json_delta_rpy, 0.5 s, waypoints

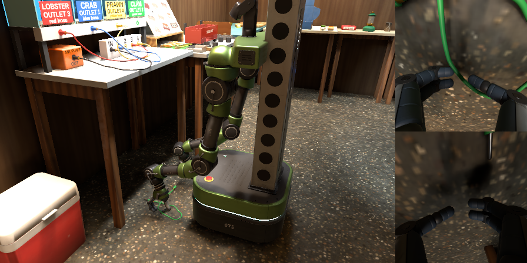R 388 -144 32, 9 -22 -97, 99 -8 11, 22, tips 0 -20 130, 12 20 130, -12 19 131. L 408 234 31, 11 20 -97, -99 3 -11, 23, tips 0 21 129, 12 -20 131, -12 -19 131. Base. Camera -283 1319 1108, 35 -84 -42, -92 -39 1

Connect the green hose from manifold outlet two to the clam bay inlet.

{"right": {"position": {"x": 0.1, "y": 0.0, "z": 0.1}, "thumb": {"thumb_x": 0.0, "thumb_y": 0.5, "thumb_z": -0.2}, "index": {"index_x": 0.0, "index_y": -0.5, "index_z": -0.1}, "middle": {"middle_x": 0.0, "middle_y": -0.5, "middle_z": -0.1}}, "left": {"position": {"x": -1.2, "y": -40.8, "z": 0.4}, "rotation": {"roll": 0.0, "pitch": 0.1, "yaw": 0.0}, "grip": 0.19, "thumb": {"thumb_x": 0.0, "thumb_y": -0.2, "thumb_z": -0.1}, "index": {"index_x": 0.0, "index_y": -0.1, "index_z": -0.1}, "middle": {"middle_x": 0.0, "middle_y": -1.0, "middle_z": -0.1}}, "base": {"forward": 0.8, "left": 34.7, "turn_left": 0.0}}
